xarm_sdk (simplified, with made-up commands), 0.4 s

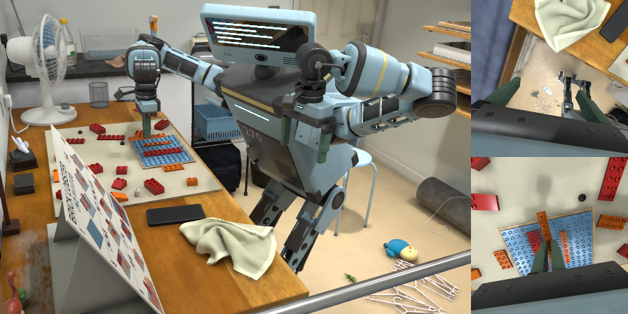R 434 -218 79, 1 -1 -100, -24 -97 0, 9. L 333 385 228, 0 0 -100, 0 -100 0, 110. Base. Camera 1057 1035 645, -57 -71 -42, -79 61 5
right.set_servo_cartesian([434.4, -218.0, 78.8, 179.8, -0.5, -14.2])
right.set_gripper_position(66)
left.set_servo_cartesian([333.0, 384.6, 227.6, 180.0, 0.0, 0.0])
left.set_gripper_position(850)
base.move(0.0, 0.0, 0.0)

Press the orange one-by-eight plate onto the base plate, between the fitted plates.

right.set_servo_cartesian([392.3, -209.6, 53.5, 179.9, 0.0, -14.3])
right.set_gripper_position(0)
left.set_servo_cartesian([333.4, 384.4, 227.5, 180.0, 0.0, 0.0])
base.move(-0.1, -0.1, 0.0)
